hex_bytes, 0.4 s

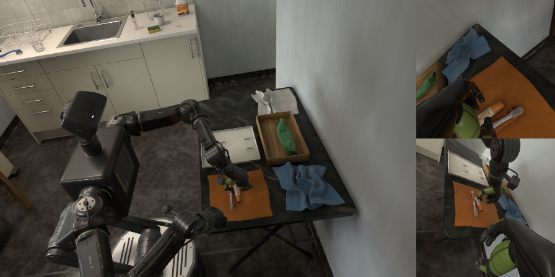R -117 910 544, 0 100 0, 58 0 81, 28, tips 15 25 125, 24 68 126, 6 68 125, -10 40 66, -21 39 59. L -24 985 757, -21 98 0, -98 -21 -4, 18, tips 17 -24 106, 17 -70 108, 6 -43 74, -10 -40 66, -22 -39 60. Base. Camera 1029, -10 66 74, 99 15 0

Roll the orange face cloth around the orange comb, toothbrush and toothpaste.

80E81380B7FE8057ABC1F7FE8467ED8007D57F48017E07EE80080080080080080076B84579A83A7ED91FCEC800800800800800800800800800800800800800800800800800800
